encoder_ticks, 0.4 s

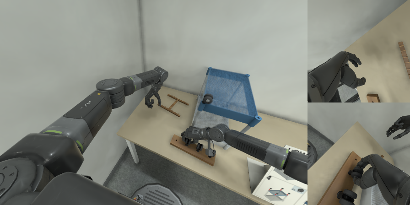R joints 65 36 -98 88 86 -32 -36, 441 -74 57, 9 -2 -100, 16 99 0, 25, tips 15 28 124, 24 68 125, 6 68 125, -10 40 62, -21 39 56. L joints 79 15 -88 42 79 -100 120, 564 188 170, -19 -42 -89, 17 -90 39, 44, tips 15 -17 125, 24 -76 126, 6 -76 125, -10 -40 66, -21 -39 59. Torso joints 345. Base. Head 19 45. Camera 75 26 719, 66 23 -71, 33 -94 0
2783,2458,927,3052,3026,1689,1636,25,15,28,124,24,68,125,6,68,125,-10,40,62,-21,39,56,2942,2221,1051,2520,2944,913,3408,44,15,-17,125,24,-76,126,6,-76,125,-10,-40,66,-21,-39,59,345,0,0,2048,2266,2557

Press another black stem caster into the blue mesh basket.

2842,2488,926,3121,3021,1655,1692,10,16,43,120,23,59,123,6,60,122,-10,41,57,-21,40,52,2942,2221,1051,2521,2943,913,3409,44,15,-18,124,24,-76,126,6,-76,125,-10,-40,66,-21,-39,59,345,0,0,2048,2266,2557
